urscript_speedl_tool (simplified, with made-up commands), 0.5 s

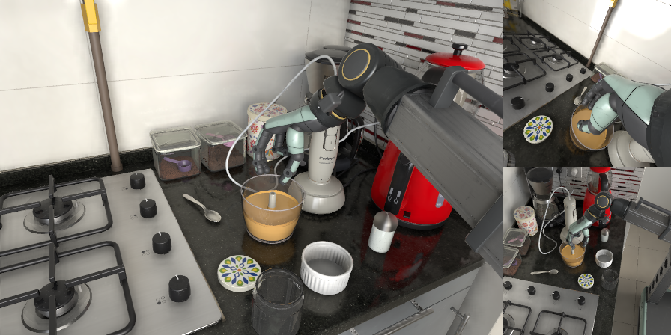R 53 324 545, -17 97 -16, -73 -2 68, 32, tips 15 23 124, 24 71 125, 6 70 125, -10 40 66. Camera 493, 2 50 86, 100 -4 0

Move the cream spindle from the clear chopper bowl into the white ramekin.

speedl(in_tool([-0.078, 0.020, 0.012, -0.03, 0.04, 0.29]), a=5)
rq_move(170)
set_thumb([0.000, 0.000, 0.000])
set_index([0.000, 0.000, 0.000])
set_middle([0.000, 0.000, 0.000])
set_ring([0.000, 0.000, 0.000])
